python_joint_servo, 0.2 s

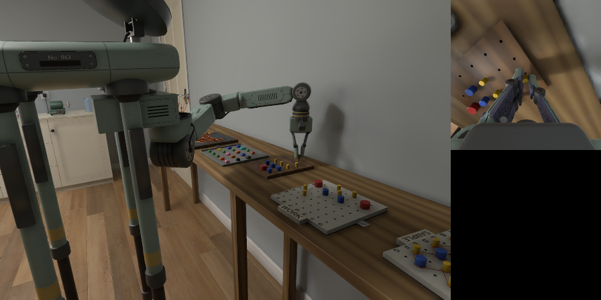R joints -50 103 81 94 76 98 82, 748 9 53, 0 0 -100, 78 -62 0, 9. Torso joints 581. Base. Camera 6 -788 383, 44 86 -28, 88 -46 -4
arm.servo_j([-0.864, 1.795, 1.421, 1.648, 1.334, 1.704, 1.425])
arm.gripper.move(0.009)
torso.move(0.581)
base.move(0.000, 0.000, 0.000)

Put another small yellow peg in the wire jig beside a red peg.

arm.servo_j([-0.848, 1.823, 1.396, 1.644, 1.303, 1.727, 1.403])
arm.gripper.move(0.000)
